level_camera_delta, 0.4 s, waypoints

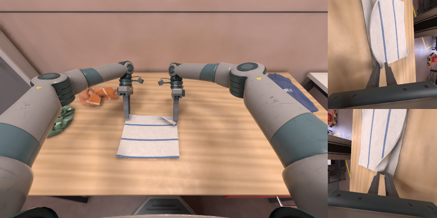R 66 604 434, 0 77 -63, 1 63 77, 18. L -206 604 452, -1 77 -64, 0 -64 -77, 18. Base. Head 0 50. Camera 1439, 0 77 64, 100 0 0

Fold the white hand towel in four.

R499498504499500501500 L501498503499500499500 B500499500
